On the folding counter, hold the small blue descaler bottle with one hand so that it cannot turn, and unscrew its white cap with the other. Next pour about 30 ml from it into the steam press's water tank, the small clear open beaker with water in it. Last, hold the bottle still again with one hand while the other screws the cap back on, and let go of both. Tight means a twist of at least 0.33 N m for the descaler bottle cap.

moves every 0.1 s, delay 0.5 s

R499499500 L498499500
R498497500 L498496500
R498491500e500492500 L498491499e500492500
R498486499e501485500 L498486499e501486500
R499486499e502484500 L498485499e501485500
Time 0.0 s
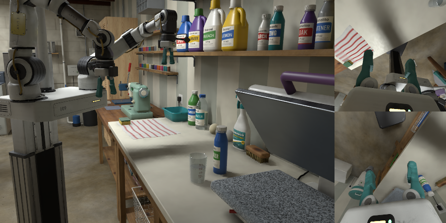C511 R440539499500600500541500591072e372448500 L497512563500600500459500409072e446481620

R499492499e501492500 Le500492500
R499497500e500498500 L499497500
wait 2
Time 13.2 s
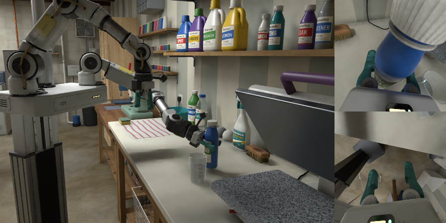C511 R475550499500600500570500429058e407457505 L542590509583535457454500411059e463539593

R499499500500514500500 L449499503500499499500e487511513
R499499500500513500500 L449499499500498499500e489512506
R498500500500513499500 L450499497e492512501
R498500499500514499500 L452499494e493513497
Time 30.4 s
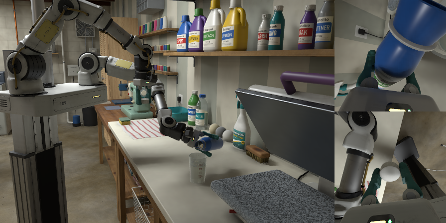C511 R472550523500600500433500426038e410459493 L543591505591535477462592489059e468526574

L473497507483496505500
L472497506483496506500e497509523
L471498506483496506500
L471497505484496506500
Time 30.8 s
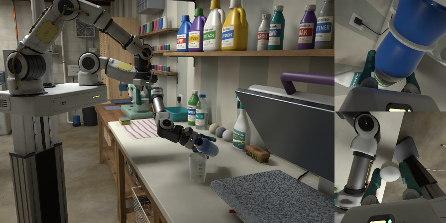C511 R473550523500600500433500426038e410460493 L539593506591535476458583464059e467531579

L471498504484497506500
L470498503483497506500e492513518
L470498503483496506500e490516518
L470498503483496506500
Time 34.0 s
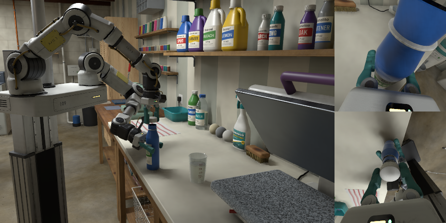C511 R481569515500600500433500426038e421472490 L487595512585535461458500409059e451552606

R499501501
R499503501
R499505500
R498507499
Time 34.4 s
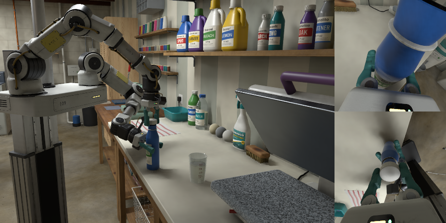C511 R481570515500600500433500426038e421472490 L487595512585534461458500409059e451552606

R498508499
hold
R499501500
hold
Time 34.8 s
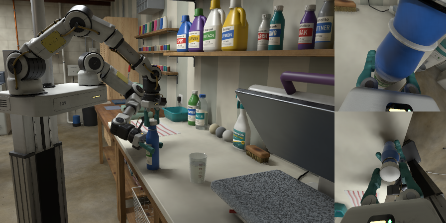C511 R481571515500600500433500426038e422473490 L487595512585535461458500409059e451552606

hold
R499500500500507500500
R499500500500515500500
R499500500500526500500
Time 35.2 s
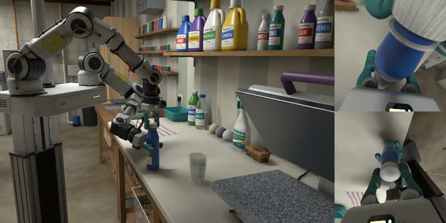C511 R481574515500600500433500426038e423474490 L487595512585535461458500409059e451552606

R498500499500537500500
R498500499500547500500
R498500499499554500500
R498500500499558500500
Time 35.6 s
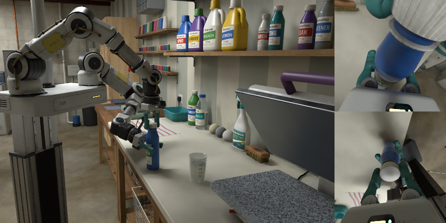C511 R481574515500600500426500432038e423474491 L487595512585535460458500409059e451552606

R498501500500558500500
R498501499500559500500
R498501499500559500500
R498501499500558500500
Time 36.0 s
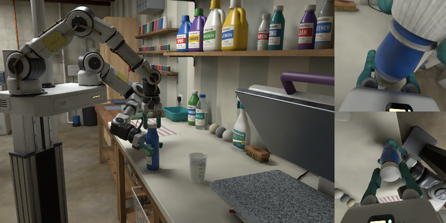C511 R481574515500600500401500488038e422473495 L487595512585534461458501409059e451552606

R498501499499558501500
R498501500499557501500
R497501500499558500500
R497501500499558500500
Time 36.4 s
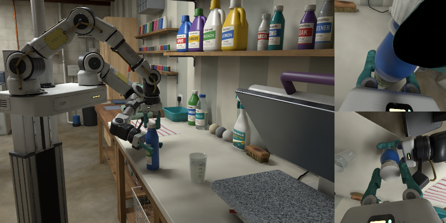C511 R481574515500600501424500565038e422472501 L487595512586533460458501409059e451552606

R497501500499558500500
R497501500499558501500
R497501500499558501500
R497501500499557501500
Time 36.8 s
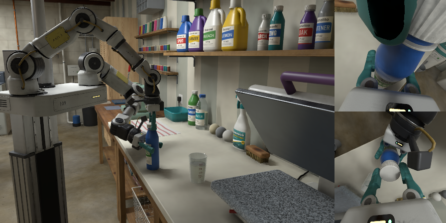C511 R481574515500600501495499600038e421471506 L487595512585533460458500409059e451552607

R496501501499558501500
R496501501499556501500
R497501501500552501500
R497500501500546501500
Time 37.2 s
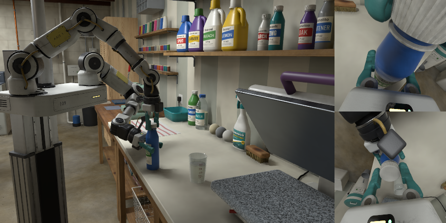C511 R482574515501600501570499572038e420472512 L487595512585534460458499409059e451552607

R497500501500542501500
R498500502500535501500
R498500502500530501500
R498500502500523501500
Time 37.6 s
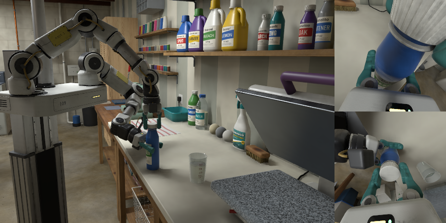C511 R481574514501600500600499502038e419473518 L487595512585534460458499409059e451552607

R498500501501517500500
R498500501501510500500
L499499499501498499500
hold
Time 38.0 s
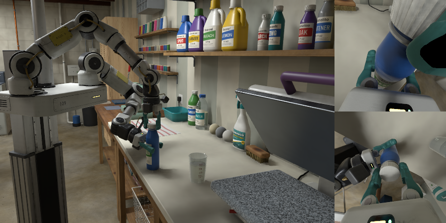C511 R481574514501600499588499452038e419474522 L487595512585535460457499410059e451552607

hold
R499499499500500500500
hold
hold
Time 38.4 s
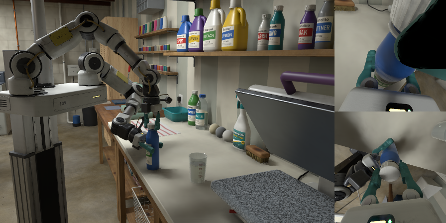C511 R481574514501600499580499440038e419474523 L487595512584535459456499410059e451552607

hold
R498499501500501500522
hold
hold
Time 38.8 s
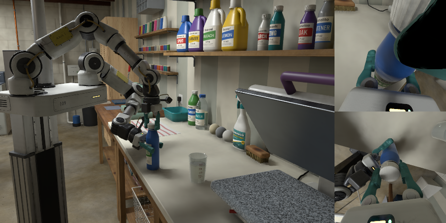C511 R481574514501600499580499441038e419474523 L487595512585535460457500410059e451552607

hold
hold
R499499499
hold
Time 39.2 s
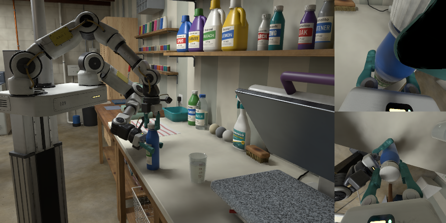C511 R481574514501600499580499441038e419474523 L487595512585534460457499410059e451552607

R498492500500501500500
R498482501500502500500
R492469500
R483460498
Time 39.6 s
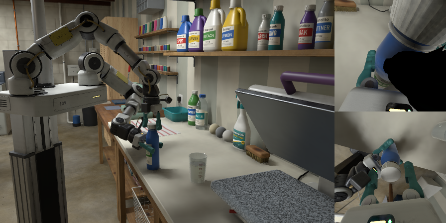C511 R481574514501600499580499440060e419474523 L487595512585535461458500409059e451552606

R471462497 L499496500
R461472495500500501500 L499492500
R462483496 L499488500
R472489497 L499487499
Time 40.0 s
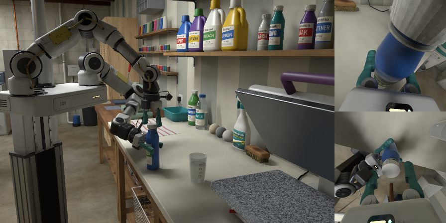C511 R480568515501600499579499439060e416470523 L487595512585535461458500409059e451552606

R484494499 L499490499
R493498499
hold
L498499500
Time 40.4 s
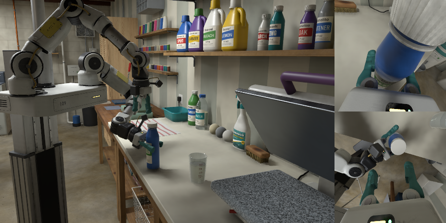C511 R467556513501600500579499438060e403458520 L487593512585534461458500409059e451551607

R498499500
hold
hold
L504499500
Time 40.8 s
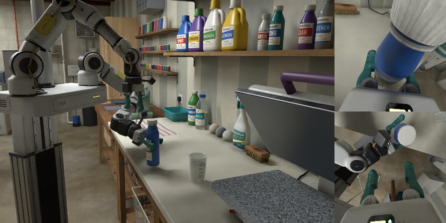C511 R464555513500600500579500438060e401456519 L487590512585534461458500409059e452551607

L511499501
L524499502
L537498504500501500500e504491504
L546498504500502500500e506489504
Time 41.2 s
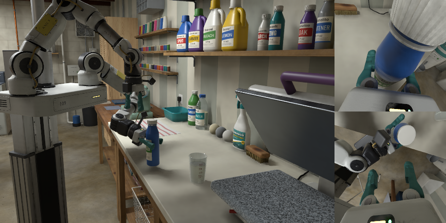C511 R464555513500600499579500439060e401456520 L487590512585534461458500409059e452551607

L550498504e508488501
L551498503e510488496
L551497502500502500500e510489493
L551497499e511490488
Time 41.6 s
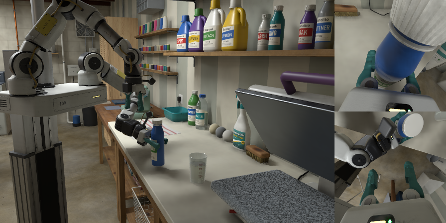C511 R464555513500600499579500439060e401455520 L497591513585534461458500409059e453549608

L550498497e512490483
L550498492501501501500e513491475
L549497488501502501500
L545497483
